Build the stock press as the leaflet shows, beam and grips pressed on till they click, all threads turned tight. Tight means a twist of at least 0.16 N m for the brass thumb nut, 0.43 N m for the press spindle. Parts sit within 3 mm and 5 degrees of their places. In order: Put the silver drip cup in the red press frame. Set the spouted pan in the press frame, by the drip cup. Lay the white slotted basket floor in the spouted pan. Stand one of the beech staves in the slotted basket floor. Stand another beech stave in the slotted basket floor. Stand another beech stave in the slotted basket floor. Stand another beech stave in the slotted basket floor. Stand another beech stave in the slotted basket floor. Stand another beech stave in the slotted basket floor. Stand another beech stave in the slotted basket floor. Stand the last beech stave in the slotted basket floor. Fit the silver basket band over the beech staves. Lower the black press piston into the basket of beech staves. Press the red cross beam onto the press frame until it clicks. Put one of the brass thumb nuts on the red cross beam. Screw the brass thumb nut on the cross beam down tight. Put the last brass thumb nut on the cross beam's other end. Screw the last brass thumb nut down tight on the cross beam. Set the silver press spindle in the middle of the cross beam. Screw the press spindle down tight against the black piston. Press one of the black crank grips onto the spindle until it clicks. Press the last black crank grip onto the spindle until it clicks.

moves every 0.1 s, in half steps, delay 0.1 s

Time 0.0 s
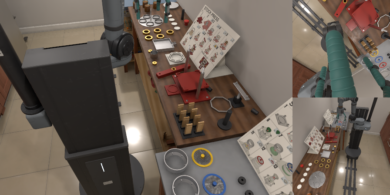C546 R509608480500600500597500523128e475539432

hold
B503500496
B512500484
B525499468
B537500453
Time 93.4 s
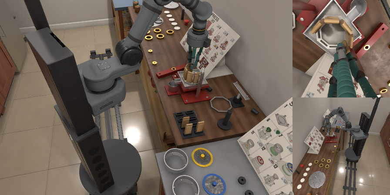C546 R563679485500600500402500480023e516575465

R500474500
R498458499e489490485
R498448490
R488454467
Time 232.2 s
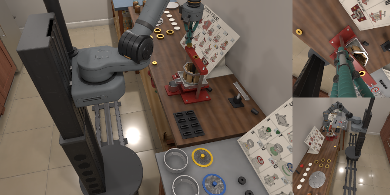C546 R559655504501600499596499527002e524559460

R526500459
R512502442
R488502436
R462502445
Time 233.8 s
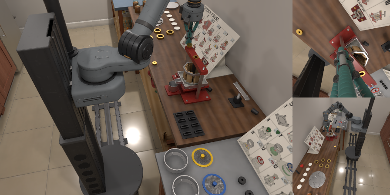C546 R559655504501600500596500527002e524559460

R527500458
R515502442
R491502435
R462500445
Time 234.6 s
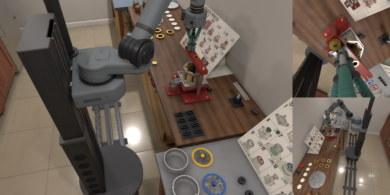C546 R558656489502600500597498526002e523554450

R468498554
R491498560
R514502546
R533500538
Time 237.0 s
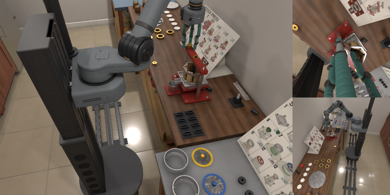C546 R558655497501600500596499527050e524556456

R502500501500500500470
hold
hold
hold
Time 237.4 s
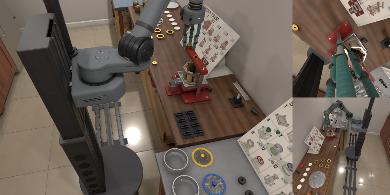C546 R558655497501600500596499527036e524556456

hold
hold
hold
hold
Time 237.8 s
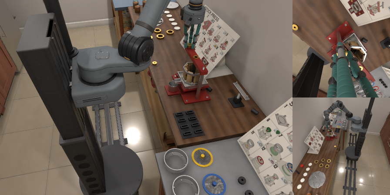C546 R558655497501600500596499527028e524557456

R500500500500506500490
R500500500500538500500e501506496
R500500500500572500500
R500500500501588498500
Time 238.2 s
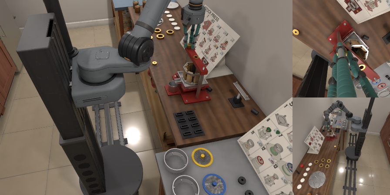C546 R558655497501600500600499509027e524557455

R500500500501590498500
R500500500503592500500
R500500500503606500500
R500500500502606501490
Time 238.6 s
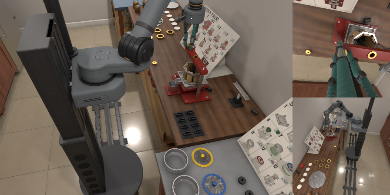C546 R558655497501600500586499450029e524557455

R500498500502596501500
R500500500501580498500
R500500500501558498500
R500498500500530500500
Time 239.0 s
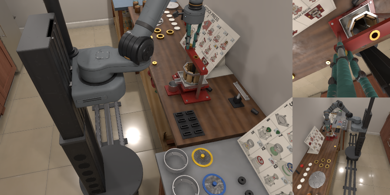C546 R558655497501600500542499409028e524556456

R500498500500512500500
hold
hold
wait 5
R500496500500504500512
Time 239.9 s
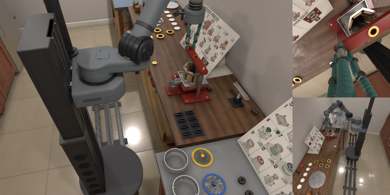C546 R558655497501600500535499406028e524556456

hold
hold
hold
R499494502
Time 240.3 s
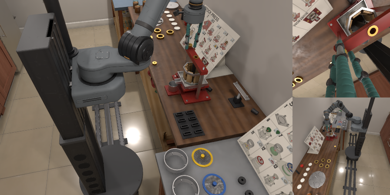C546 R558655497501600500534499406040e524556456

R500482500
R493472505500496500500
R484468513500486500500
R469472521500476500500
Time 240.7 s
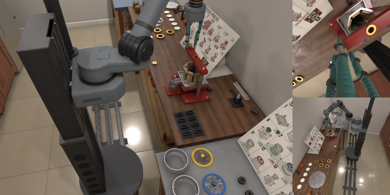C546 R557651498501600500535500406040e523555455

R456480531500468500500
R449488536499464502504
R449492536499460502500
R449496536500460500500
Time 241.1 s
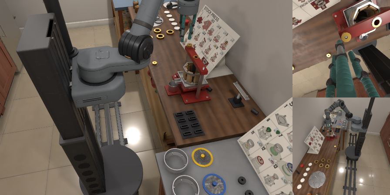C546 R549647504501600500554500416040e517552458

R449498536500462500500
R449498536500462500500
R449500536499460502500
R449506536499460502500
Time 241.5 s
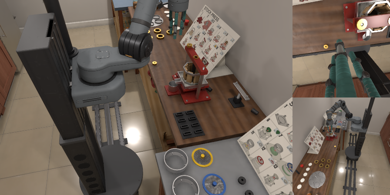C546 R538646511501600500577499436044e512552462

R449512536500462500500
R449524536500462500500
R449536536500462500500
R449556536502462501500
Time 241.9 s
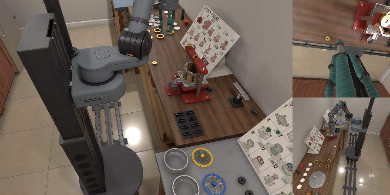C546 R527649519501600500592499461044e507553468

R453578534502464501500
R460594529500470500500
R468602523500476500500e494558545
R476608516502482501500
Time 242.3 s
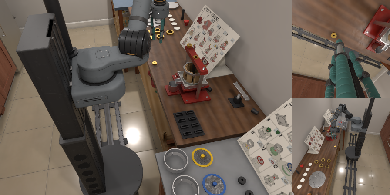C546 R517664526501600499599499487044e504560478

R485612511502488501500
R491610508502492501500
R495602506503496500500
R499582502
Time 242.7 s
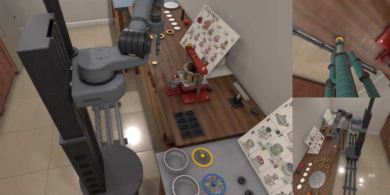C546 R513688529500600499600500498044e504575487

R500556500503500500500
R503530500
hold
hold
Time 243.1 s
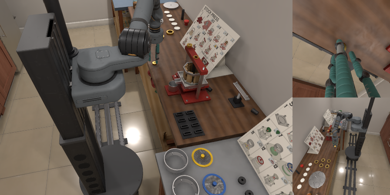C546 R512701529500600500600500499044e504584491

R500500500
hold
R500508500
R500518500
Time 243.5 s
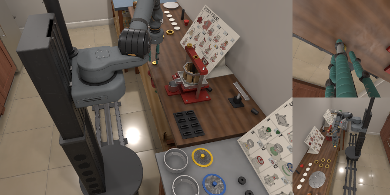C546 R512702529500600500600500498044e505584491

R500526500
R502528501
R503522500
R502510501
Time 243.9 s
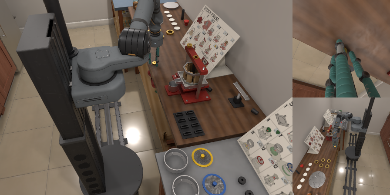C546 R513707529500600500600500498044e505587492

hold
R498500499
R498500499500500500477
hold
